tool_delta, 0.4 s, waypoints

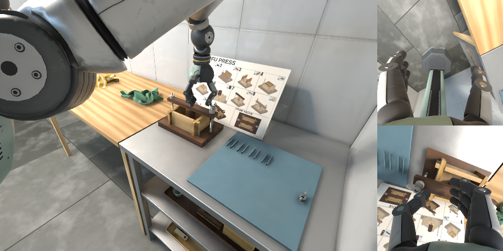R 47 322 658, 1 100 1, -96 1 27, 40, tips 0 -29 145, 23 28 146, 0 28 147, -23 28 146. L -499 295 584, 0 100 0, 97 0 22, 126, tips 0 76 145, 23 -74 147, 0 -74 147, -23 -74 147. Base. Camera 483, 0 55 83, 100 0 0

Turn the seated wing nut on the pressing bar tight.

R489473500500500489499t500501500i500500500m500500500r500500500 L500500500500500500500 B500500500
